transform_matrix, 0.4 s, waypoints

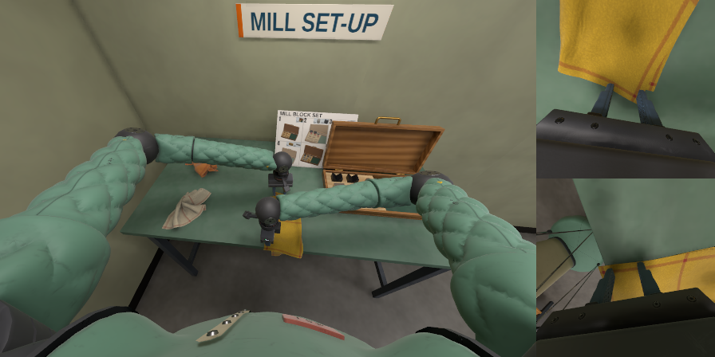R 462 20 877, 0 0 -100, 100 -5 0, 41. L 697 -23 877, 0 -1 -100, -6 100 -1, 41. Base. Head 3 47. Camera 145 4 1587, 67 4 -74, 5 -100 0
right matrix: 0.052 0.999 -0.001 0.462 0.999 -0.052 0.001 0.020 0.001 -0.001 -1.000 0.877; gripper: 0.041
left matrix: -0.998 -0.065 0.000 0.697 -0.065 0.998 -0.005 -0.023 0.000 -0.005 -1.000 0.877; gripper: 0.041
base: 0.000 0.000 0.000
head: 0.054 0.821

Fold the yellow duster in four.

right matrix: 0.052 0.999 -0.001 0.462 0.999 -0.052 0.001 0.020 0.001 -0.001 -1.000 0.872
left matrix: -0.998 -0.065 0.000 0.696 -0.065 0.998 -0.005 -0.023 0.000 -0.005 -1.000 0.872; gripper: 0.038
head: 0.057 0.818
